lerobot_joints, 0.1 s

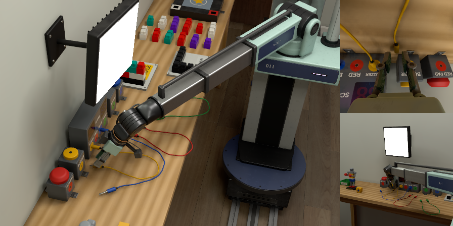R joints 34 85 223 184 -25 -65 55, 782 -600 821, 7 -52 -85, 99 13 0, 26. Torso joints 598. Base. Camera 1978 -109 2120, -75 -15 -64, -24 97 4
{"j1.pos": 34.0, "j2.pos": 85.1, "j3.pos": 222.7, "j4.pos": 184.1, "j5.pos": -25.5, "j6.pos": -65.4, "j7.pos": 55.4, "grip.pos": 27, "t1.pos": 598.3, "forward.pos": 0.0, "left.pos": 0.0, "turn_left.pos": 0.0}

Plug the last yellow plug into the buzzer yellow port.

{"j1.pos": 34.1, "j2.pos": 83.9, "j3.pos": 223.7, "j4.pos": 185.4, "j5.pos": -25.5, "j6.pos": -64.1, "j7.pos": 55.5, "grip.pos": 27, "t1.pos": 598.3, "forward.pos": 0.0, "left.pos": 0.0, "turn_left.pos": 0.0}
